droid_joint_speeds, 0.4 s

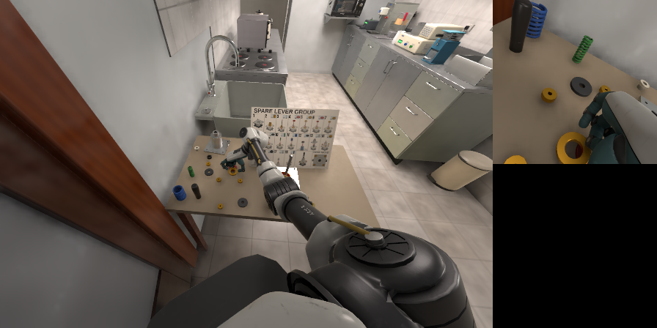R joints 44 15 54 50 -85 -58, 580 -249 17, -12 15 -98, 60 80 4, 30, tips 16 16 107, 16 78 107, 7 43 75, -10 40 66, -21 39 59. Torso joints 333. Base. Head -29 46. Camera 85 -42 672, 58 -33 -75, -48 -88 2

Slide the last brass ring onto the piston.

[0.07, -0.02, -0.22, -0.01, 0.10, -0.12, 0.69, 0.000, 0.000, 0.000, 0.000, 0.000, 0.000, 0.000, 0.000, 0.000, 0.000, 0.000, 0.000, 0.000, 0.000, 0.000, 0.000, 0.000, 0.000, 0.000, 0.00, 0.00]
